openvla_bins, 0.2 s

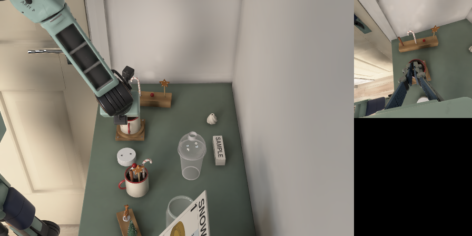R -145 -21 1316, -1 9 100, 100 -1 2, 7. Camera 1842, 1 -72 -69

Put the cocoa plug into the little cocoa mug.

128 128 128 128 128 128 40
